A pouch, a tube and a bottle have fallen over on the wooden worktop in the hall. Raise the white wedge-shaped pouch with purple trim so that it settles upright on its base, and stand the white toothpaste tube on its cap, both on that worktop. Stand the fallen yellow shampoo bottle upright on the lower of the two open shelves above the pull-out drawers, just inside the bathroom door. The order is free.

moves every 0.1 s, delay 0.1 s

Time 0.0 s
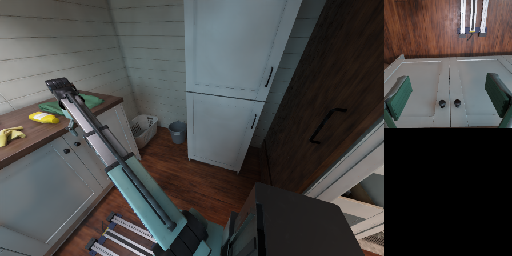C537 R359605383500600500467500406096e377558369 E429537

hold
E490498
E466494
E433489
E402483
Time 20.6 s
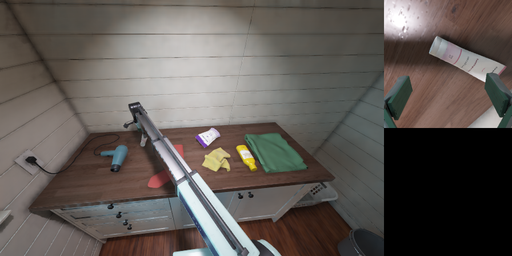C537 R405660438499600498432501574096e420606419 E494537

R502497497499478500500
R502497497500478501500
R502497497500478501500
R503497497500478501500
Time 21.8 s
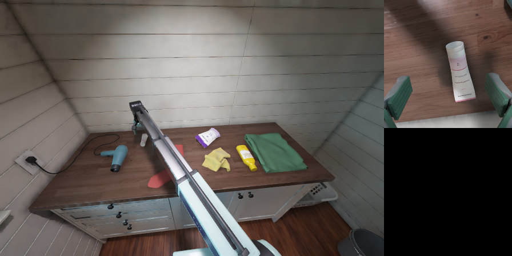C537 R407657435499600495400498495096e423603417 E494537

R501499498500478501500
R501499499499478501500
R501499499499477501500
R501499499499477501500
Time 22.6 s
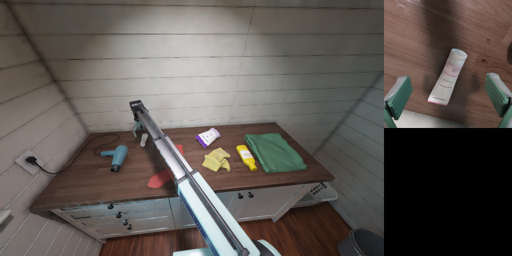C537 R408656434499600493418495443096e423603418 E494537

R500500500499478502500
R500500500499478502500
R500500500499478502500
R500501501499478502500
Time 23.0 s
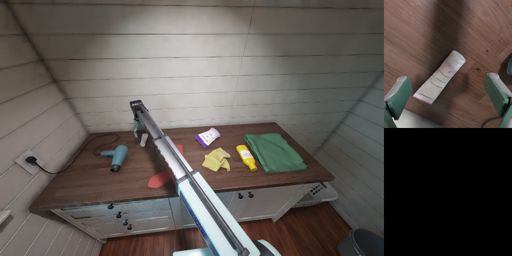C537 R408656434499600491434493425096e423603419 E494537

R500501501499477502500
R499501501499477502500
R499501501499478502500
R499501502499478502500
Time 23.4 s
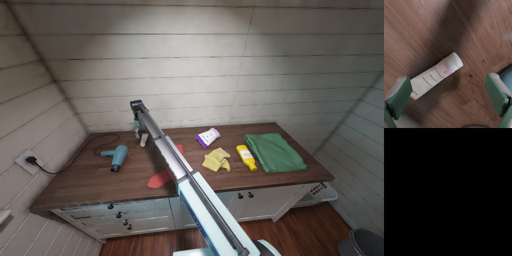C537 R408656434499599490461490408096e423603420 E494537

R499502502499478502500
R499502502498478502500
R499502502498478502500
R498502503499478502500
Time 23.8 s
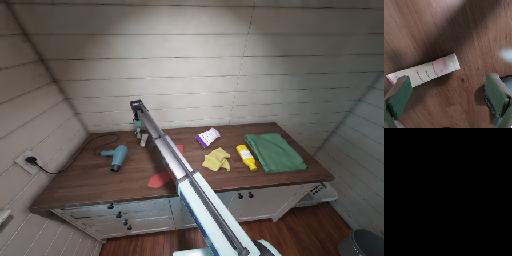C537 R408657435500599488488488401096e422604422 E494537

R498502503499478502500
R498503503499478503500
R498503503498478503500
R498503503498478503500
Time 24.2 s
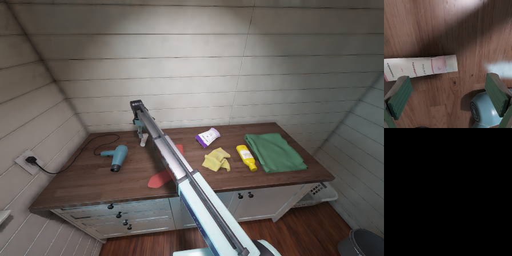C537 R407658436500599486516486402096e421605424 E494537

R498503503498478503500
R498503504498478503500
R498503504498478503500
R497503504498478503500
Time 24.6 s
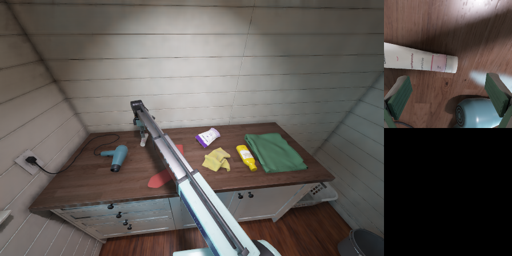C537 R406659437501599484539485409096e420606426 E494537

R497504504499478503500
R497504504499478503500
R497504504498478504500
R497504505498478504500
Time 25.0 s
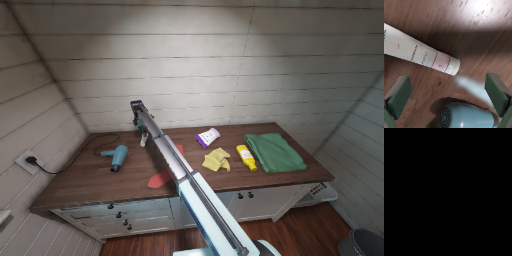C537 R405660439502598482566486426096e418607428 E494537

R497505505498478504500
R497505505498478504500
R497505504498478504500
R497505505498478504500
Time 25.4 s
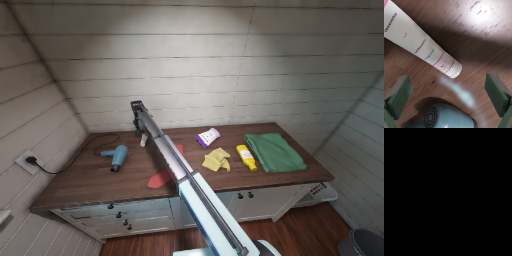C537 R404662440502598480582487444096e417608431 E494537

R497505505498478504500
R496505505497478504500
R496505505497478504500
R496505505498478504500
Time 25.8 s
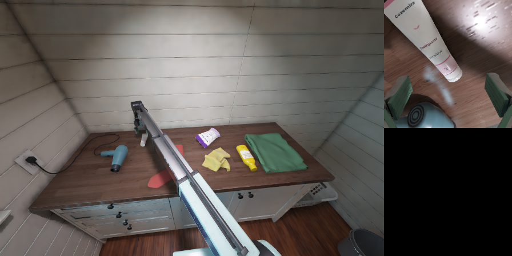C537 R403664442503598478595491469096e416610434 E494537

R497505506498478504500
R497505505498479505500
R497505505497480505500
R497505504498482504500
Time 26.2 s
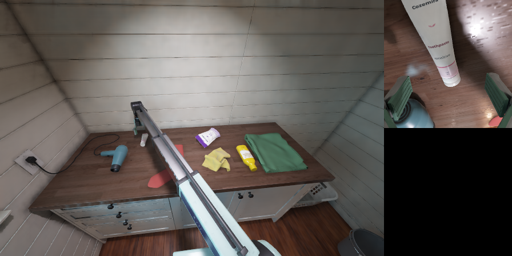C537 R402665444504597476600495497096e414612437 E494537

R498504504498486503500
R498503502499491502500
R499501501499495501500
hold
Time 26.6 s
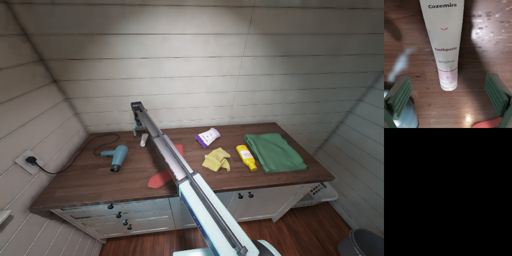C537 R401667445504597474599500515096e413614439 E494537

R500500500
hold
hold
R500504498
R499508496500500500474
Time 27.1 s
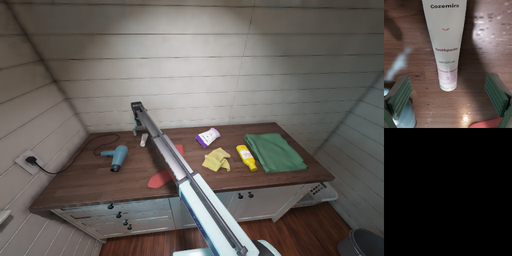C537 R401667445504596474599500517096e412614439 E494537

R498515494501501500500
R498521492
R499524492
R500523493
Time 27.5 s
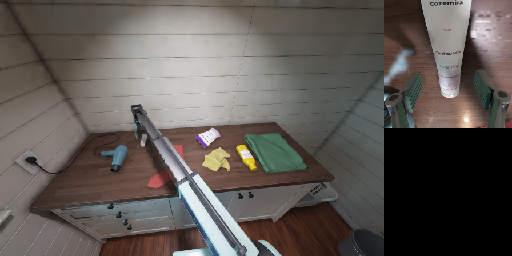C537 R400673443504597475599500516070e412618437 E494537

R501517495
R501512496
hold
hold
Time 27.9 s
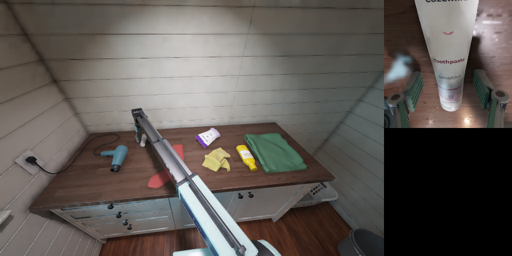C537 R401679441504597475599500516070e413624435 E494537

hold
R500500500500500500460
R500500500500500500460
R500500500500500500460
R500500500500500500460
R500500501500500500460
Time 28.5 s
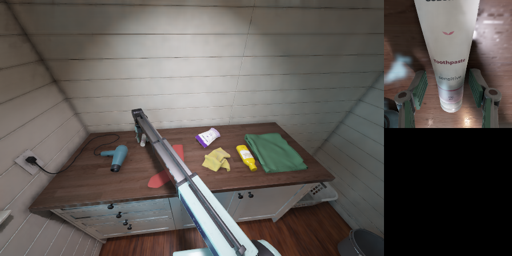C537 R400679441504597475599500516048e413624435 E494537

R500500500500500500490
R500500500500500500490
R500500500500500500490
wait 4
R500497500
R500493500
R500488499503500501500
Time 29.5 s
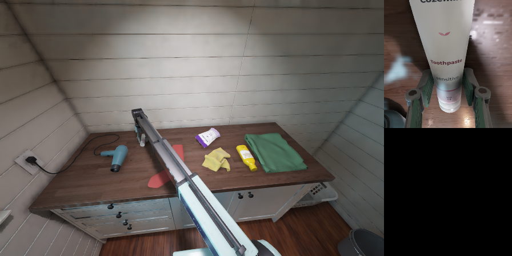C537 R401679441504597475599500516041e413624435 E494537

R500485498506500501500
R501484496511500502500
R501485494515501502500
R501488493519501503500
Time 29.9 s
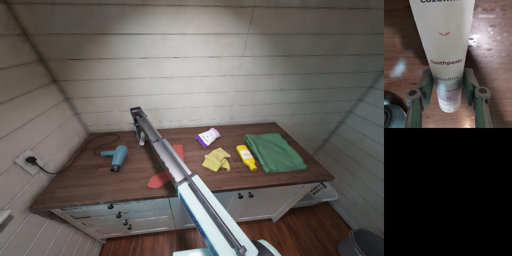C537 R401673440502599486599500516041e414618427 E494537

R501490492521501503500
R501492492522500503500
R501492493523501503500
R501492494523501503500
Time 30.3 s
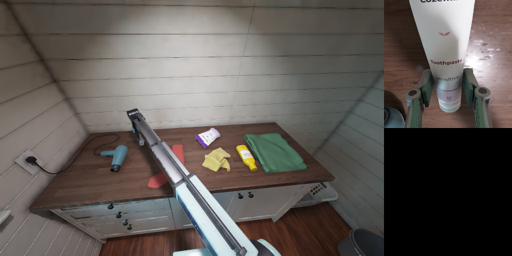C537 R401670438499600509599500515041e417615415 E494537

R501491494523501503500
R501492494522500503500
R501492494522500503500
R500494494522500503500
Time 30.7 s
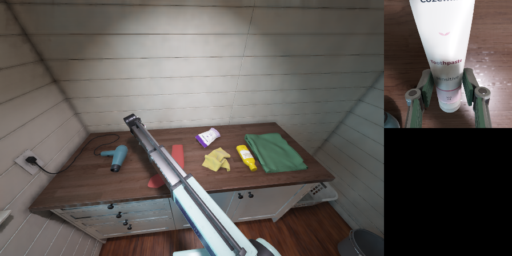C537 R401667435495592539599499514041e421617394 E494537

R500494495523501503500
R501495496523501503500
R501495496523501503500
R500496496522501503500
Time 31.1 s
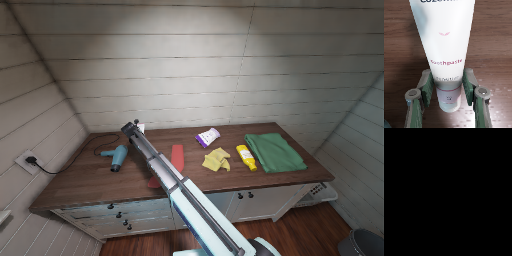C537 R401666434493579561599499513041e422621383 E494537

R500497496522501503500
R500499496523501503500
R501499497523501502500
R501500498523500502500
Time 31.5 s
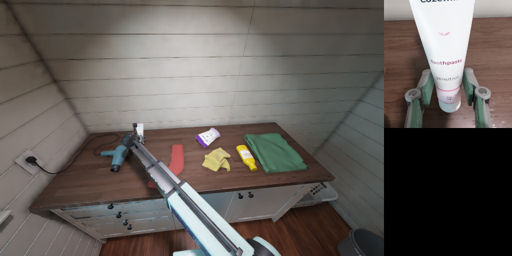C537 R402665433491559580599500511041e424629371 E494537

R500502498522500503500
R500505497522500503500
R500506498522501503500
R500506498520501502500
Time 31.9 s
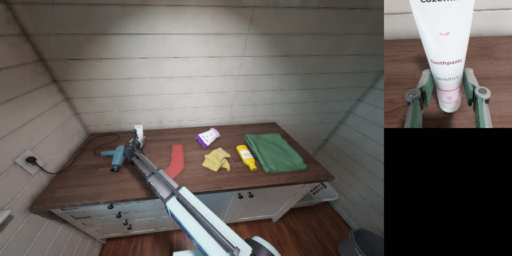C537 R402666432490535593599500511041e426642363 E494537

R500506498517500502500
R500504498512500502500
R500502499507500501500
hold
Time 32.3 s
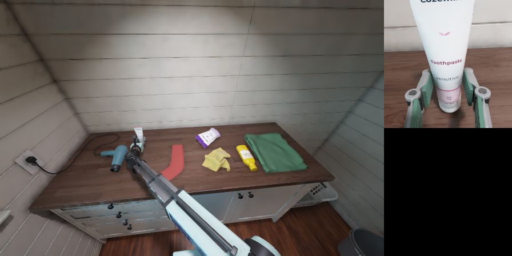C537 R402668431490516598599501510041e426654359 E494537

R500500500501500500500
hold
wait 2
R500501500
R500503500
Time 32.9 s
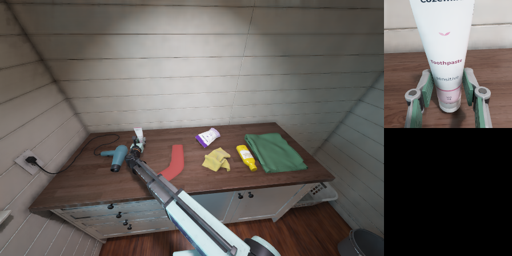C537 R402668431490515598599501510041e426655359 E494537

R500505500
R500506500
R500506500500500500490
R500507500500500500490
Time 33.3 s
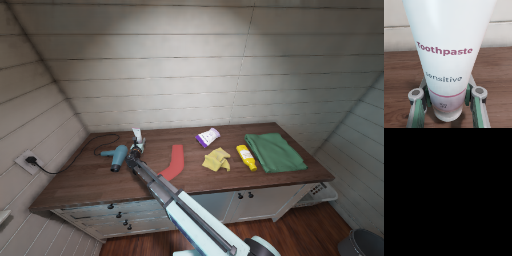C537 R402670432490515598599501510032e426657359 E494537

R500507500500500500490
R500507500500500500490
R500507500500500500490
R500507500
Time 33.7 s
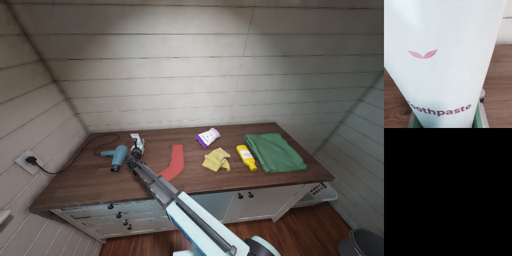C537 R402672432490514598599501510023e426659359 E494537

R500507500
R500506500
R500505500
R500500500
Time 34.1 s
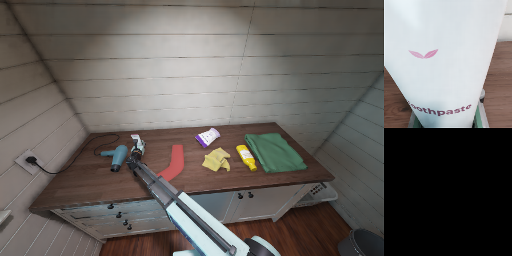C537 R402674432490515598599501510021e426661359 E494537

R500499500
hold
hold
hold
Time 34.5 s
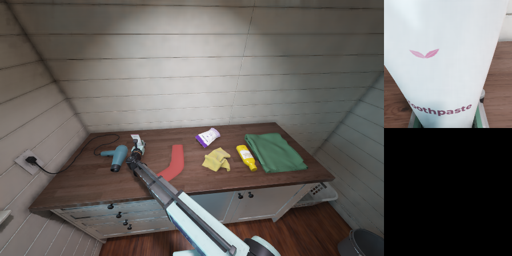C537 R402674432490514598599501510021e426661359 E494537

hold
R500500500500500500540
R500500500500500500540
R500500500500500500540
R500500500500500500538
hold
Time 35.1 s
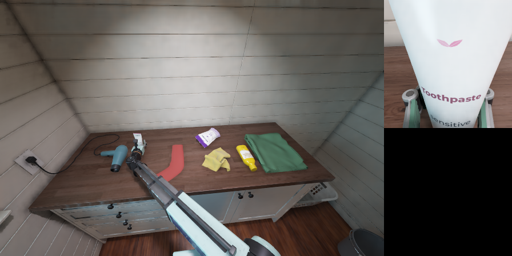C537 R402674432490514598599501510065e426661359 E494537

hold
R500500498
R501499494
R501498487
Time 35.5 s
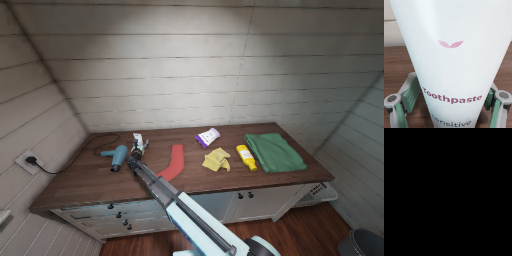C537 R402674431490514598599501510075e426661358 E494537

R502497477
R503497470
R504496467
R503496470
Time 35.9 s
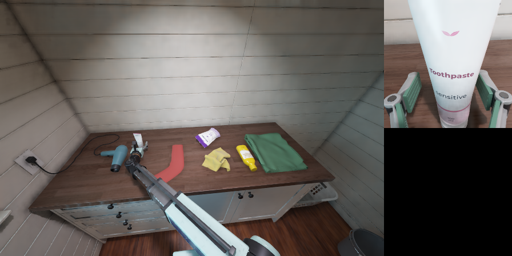C537 R402673425490514598599501511075e427660352 E494537

R502497478
R501499487
hold
hold
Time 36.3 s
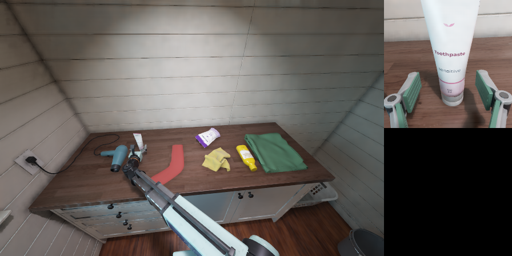C537 R403672416489514598599501511075e428659344 E494537

hold
R501498496
R502496490
R504493480
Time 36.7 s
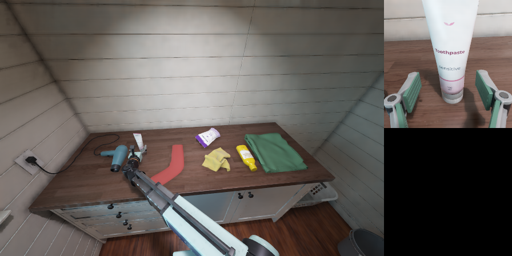C537 R404672414490514598599501510075e429659343 E494537

R507491472499501499500
R515489467498502497500
R524487466497504494521
R536488474495506491500
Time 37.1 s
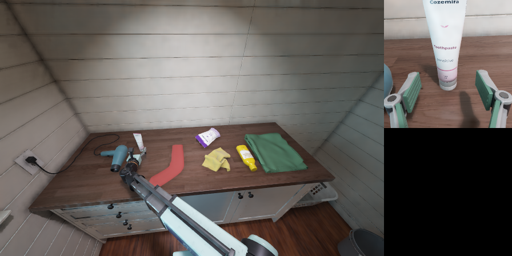C537 R407669405491516598600499509075e431656336 E494537

R544488484493508488500
R548489495491510487500
R548489503491511486500
R546489510491511485500
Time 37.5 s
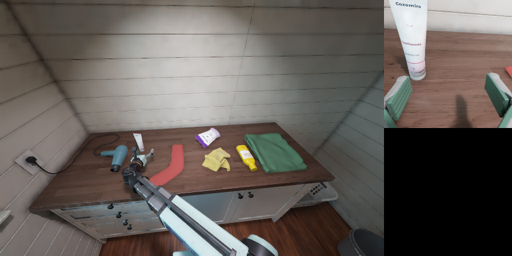C537 R425664400506526596598483498096e441646330 E494537

R544489514491511484500
R543489517490512484500
R542489519490512484500
R540489522491512485500
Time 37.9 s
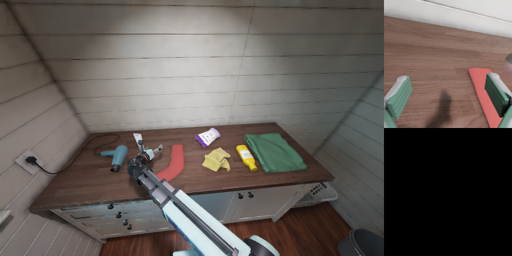C537 R438660405523533592593465490096e444640335 E494537

R539488523491511485500
R539488525491511485500
R538488526491511484500
R537488527491511484500
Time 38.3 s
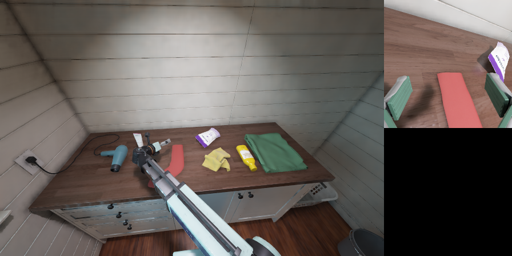C537 R453656413541537583583447483096e447635346 E494537

R537488528491511484500
R537488528491511485500
R537487529491512485500
R536487529491512484500
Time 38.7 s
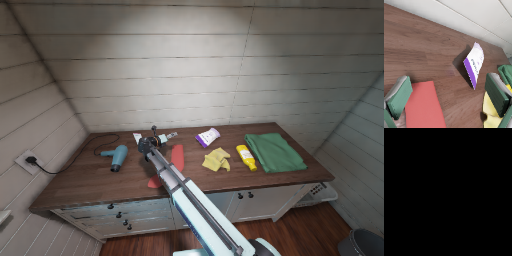C537 R468651425561536571566428479096e449631365 E494537

R535488529491511484500
R535488529491511484500
R535488529491511485500
R531489526492510487500
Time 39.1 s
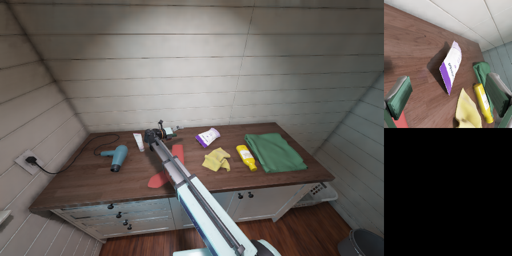C537 R480647435576530558548414481096e451630382 E494537

R526491521493508489500
R518493514496506492500
R511496509498503495500
R505498505499502497500
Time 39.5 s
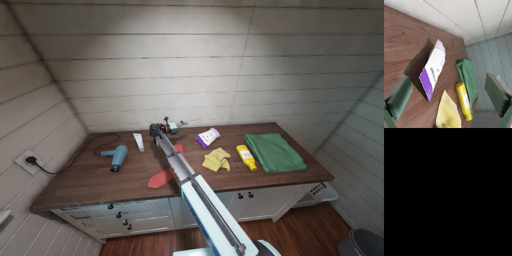C537 R487644441583525550537409483096e453630391 E494537

hold
hold
hold
R502505499
